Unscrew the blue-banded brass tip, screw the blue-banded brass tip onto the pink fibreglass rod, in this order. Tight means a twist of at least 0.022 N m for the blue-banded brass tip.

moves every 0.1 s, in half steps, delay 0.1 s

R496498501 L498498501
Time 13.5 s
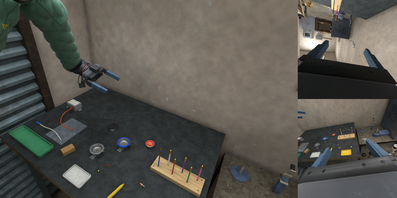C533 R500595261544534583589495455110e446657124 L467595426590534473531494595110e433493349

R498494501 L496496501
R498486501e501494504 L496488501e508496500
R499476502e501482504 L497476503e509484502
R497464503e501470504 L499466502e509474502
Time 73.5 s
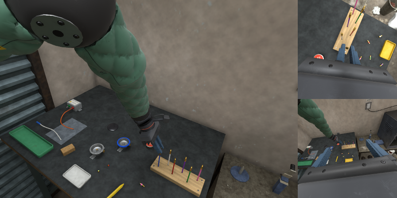C533 R500540261544534583589495455110e446601124 L525646376547587483465500406015e475500310

L498500501499570498500
L496500501500598500500e520544548
L496498501500614500500
L494496502500620500500
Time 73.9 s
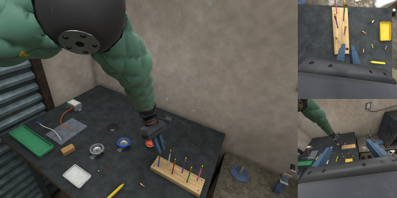C533 R501540261544534583589495454110e446601125 L525646376527587458415501447015e478506319

L492498500500622500500
L493496498500624500500e516564512
L494496500500622500500
L494496502500622500500
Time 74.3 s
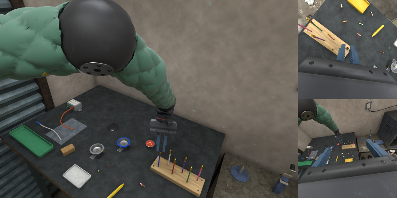C533 R501540261544534583589495454110e445601124 L524646376484587453405501533015e481516320

L492500502501620502500e506558471
L495498504500622500500
L497498505500620500500
L497498505500618500500e493530438
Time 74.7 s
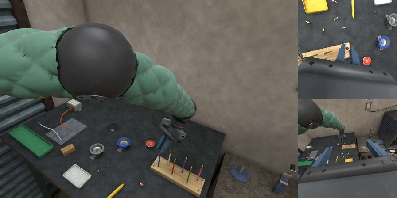C533 R501540261544534583589495455110e446601124 L524646377453587482465500594015e481523309

L497498503500604500500e492502458
L497498505500586500500e491474484
L497498505500566500485e495476497
L499498504499534498500
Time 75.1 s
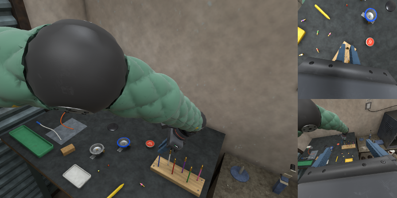C533 R500540260544534583589495455110e446601125 L524646377452586514528500596015e478517302

hold
L499498502502500499500
L499498502502488499500
L498498501500460500500
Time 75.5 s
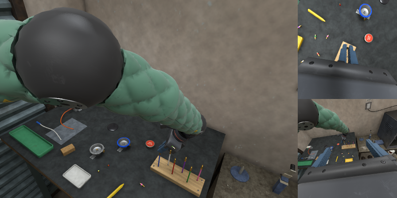C533 R501540261544534583589495454110e446601125 L524646377452586516530500595007e478517302

L498498501499426498500
L498498501499400498500e519520584
L498498499502386499500
L498498501502380499500
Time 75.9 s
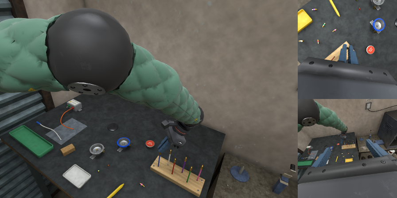C533 R501540261544534583589495454110e446601125 L524646377453587483467501594007e481517316

R496498501 L499498498502376499500e505492571
L500498500501376502500
L500498500501376502500
L502498499499376502500
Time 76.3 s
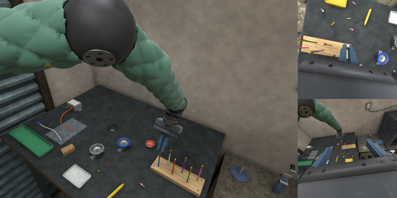C533 R500540261544534583589495454110e445601124 L524646376484587453406501534007e480510326

L502498499499376502500e492468517
L502498501499378502500
L502498501499378502500e490472474
L501498502498384501500e493488444
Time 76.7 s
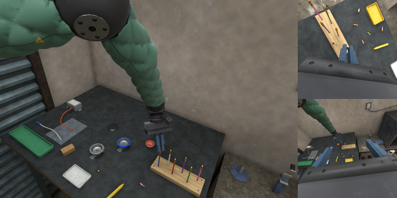C533 R500540261544534583589495455110e445602124 L525646376527587458415501448007e477500326

L501498502498394501500e495506424
L499498502499410502500e495512423
L499498502499436502510e496514441
L499498502498466501508
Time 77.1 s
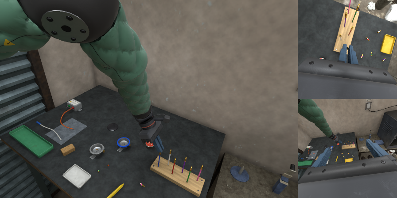C533 R501541260544534583589495455110e446602125 L525646377547587483463501407007e475499311

hold
L497498503
R495496504 L496498501498512501500
L498498499500540500500
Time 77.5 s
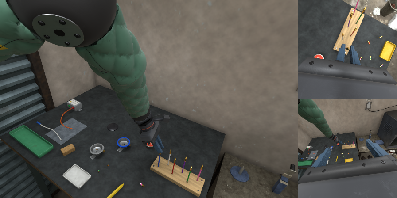C533 R501540261544534583589495454110e446602125 L525646377547587483465500406015e475499311

L498498499500572500500
L496498499500598500500
L494498502498614501500
L494498502498620501500e520556540
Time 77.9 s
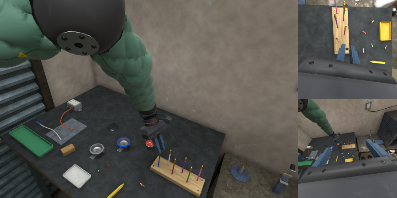C533 R500540261544534583589495454110e446602125 L525646376527587458415500447015e478506318

L494498502500620500500
L494498500500622500500
L492498500500622500500
R496496499 L494496500500622500500e510562485
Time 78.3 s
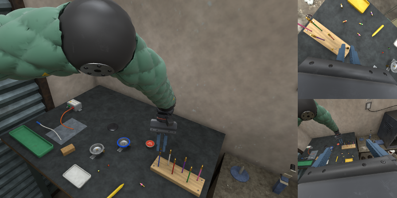C533 R501540261544534583589495455110e445601124 L524646376484587453405500532015e481516319

L494498502500622500500
L495498505500624500500
L495498505500622500500e497540447
L497498505500618500500
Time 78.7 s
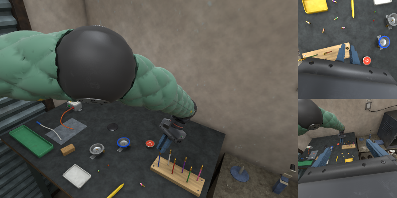C533 R501540261544534583589495455110e446601124 L524646377453587483465500594015e481523309

L495498505500604500500e492502458
L497500503500588500500e491472484
L499496504499564498485e496472499
L499498502500532500500
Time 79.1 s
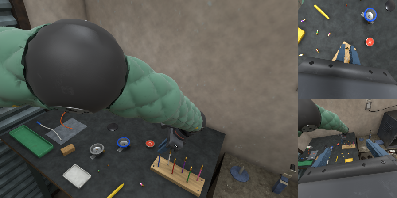C533 R500540260544534583589495454110e446601125 L524646377452587514528500596015e478517302

R497498505
hold
L499498502499500498500
hold
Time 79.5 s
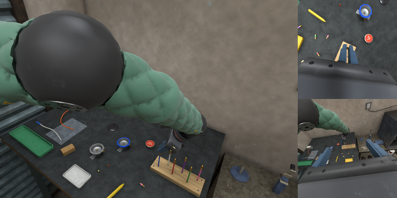C533 R501540261544534583589495454110e446601125 L524646377452586516533500595007e478517301

L498498501499490498500
L498498501500460500500
L498498501500426500500e516522566
L498498501500402500500
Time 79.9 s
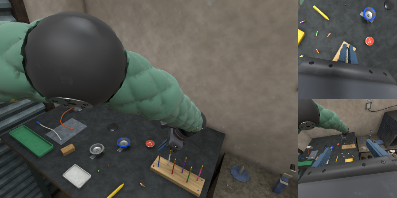C533 R501540261544534583589495455110e446601125 L524646377450586502505501600007e479517308

L498498501502388499500
L498498499504380499500e509500576
L500500500502378499500
L500500500501376502500
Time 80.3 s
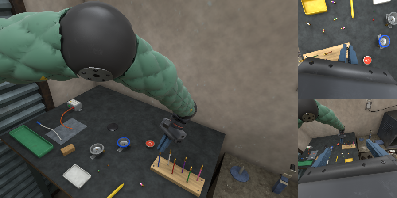C533 R500540261544534583589495455110e446601124 L524646376465587464429501571007e481514323

L500500500501376502500
L502498499501376502500e494472524
L502498499501376502500
L502498501499378504500e489464499
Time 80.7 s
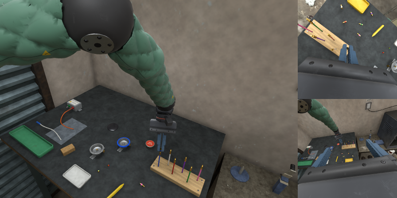C533 R500540261544534583589495455110e446602124 L525646376507587450401502488007e479505328

L501498502499380502500e491472476
L501498502499384502500e493488446
L501498502499394502500e495504423
L499498502499412502500e495512424
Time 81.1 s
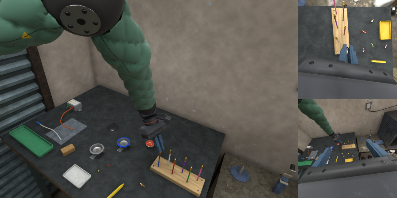C533 R500540261544534583589495455110e445602124 L525646376541587472442501418007e476499318

L499498502498438501500e496514443
L499498502498468501500
L497498503498490501500
hold
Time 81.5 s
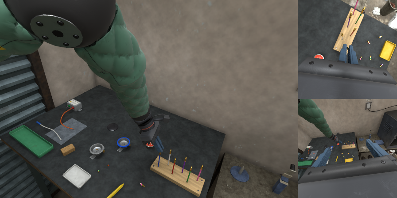C533 R501540261544534583589495455110e446602125 L525646377547587484468500405007e475499310

hold
L496498501500500500500
hold
hold
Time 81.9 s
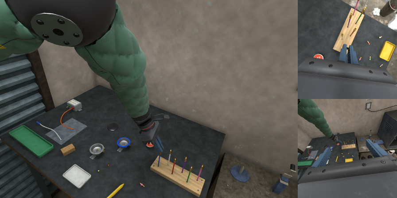C533 R501540261544534583589495454110e446601125 L525646377548587485469500405007e475499310

hold
L496498501500500500510
L496498501500500500508
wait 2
L498496501500506500500
